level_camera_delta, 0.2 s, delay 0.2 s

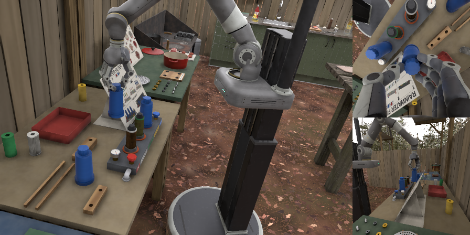R -212 517 1199, 1 100 0, -87 1 -50, 36, tips 0 -29 175, 30 23 176, 0 31 179, -30 22 176. Base. Camera 813, 6 48 87, 99 -12 0

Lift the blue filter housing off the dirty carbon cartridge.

R473570508501576501485t500507498i500500500m500490498r500500500 B500500500
